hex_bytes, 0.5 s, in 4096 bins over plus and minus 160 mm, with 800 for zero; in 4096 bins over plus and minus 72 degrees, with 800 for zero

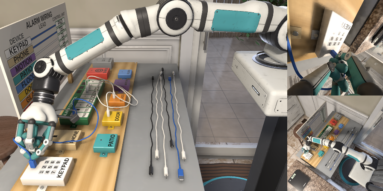R -319 464 488, -10 74 -67, -56 -60 -57, 17, tips 0 32 88, 9 2 143, -3 -8 126, -2 8 143, 17 5 104. Base. Camera 1377, -1 49 87, 100 1 0

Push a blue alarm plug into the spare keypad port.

8318A0790800800800DE7800800800800800800800800800800800800800800800800800800
